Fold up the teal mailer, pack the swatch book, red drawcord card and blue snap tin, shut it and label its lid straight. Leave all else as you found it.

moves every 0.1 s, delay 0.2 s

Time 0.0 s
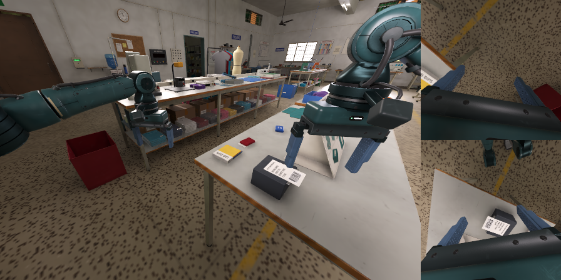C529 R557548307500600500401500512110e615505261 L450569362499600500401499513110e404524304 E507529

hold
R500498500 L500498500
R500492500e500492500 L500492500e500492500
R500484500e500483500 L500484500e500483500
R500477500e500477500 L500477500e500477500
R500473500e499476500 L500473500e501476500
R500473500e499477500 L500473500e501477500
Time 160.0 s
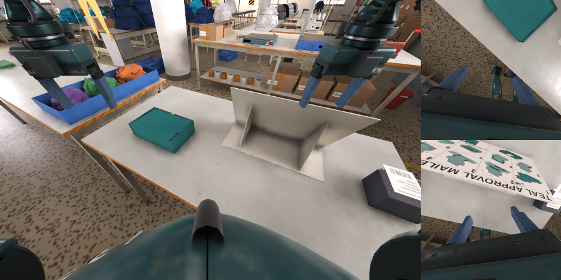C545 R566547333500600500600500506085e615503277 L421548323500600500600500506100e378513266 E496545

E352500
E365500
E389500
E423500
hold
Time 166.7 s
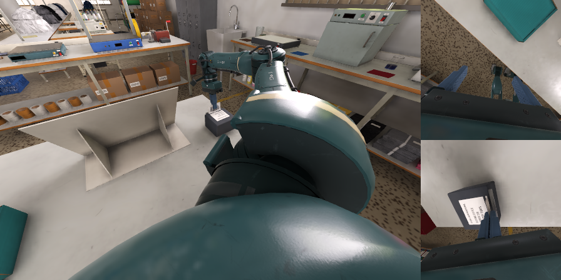C545 R505598407514597479446525581000e541534359 L380548212500600500547500588100e406513145 E438545

hold
hold
hold
Re502506500
Re502510500 Le499502501
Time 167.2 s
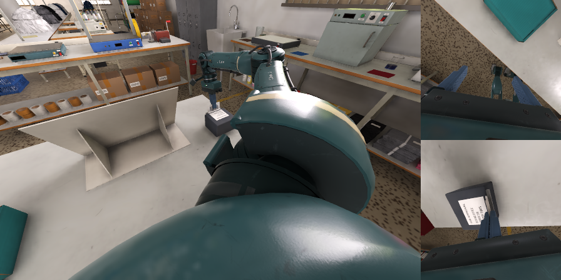C545 R505598408514597480446524581000e541534359 L380548212500600500547500588100e406513145 E438545

hold
Re501507500 Le499500500
hold
Re501509500 Le500500500
hold
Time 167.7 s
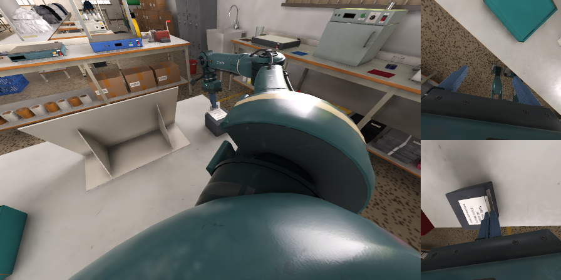C545 R504598408514597480446524581000e542537359 L380548212500600500547500588100e406513145 E438545

R500501500e501509500 Le500500500
Re499508500
hold
Re500507500 Le500500500
hold
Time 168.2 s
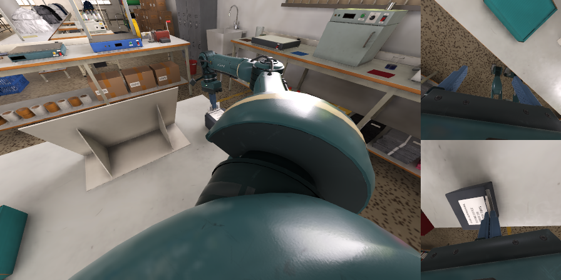C545 R505598408514597480446524581000e542541359 L380548212500600500547500588100e406513145 E438545

Re499510499
hold
Re499510499
Re499511499
Re499510499
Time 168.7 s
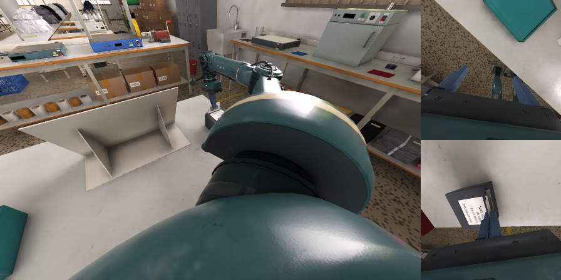C545 R505598408514597480446524581000e542545358 L380548212500600500547500588100e406513145 E438545

Re498511499
R500500499e498512499
R502495496e505502498
R505488492
R507482489499500500500
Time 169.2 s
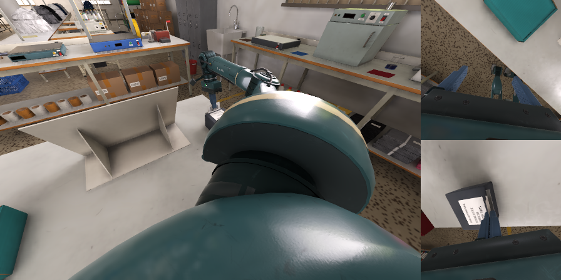C545 R505598408514597480446524581000e541550358 L380548212500600500547500588100e406513145 E438545

R508482488
R507481489
R508478488
R508475487
R508473487
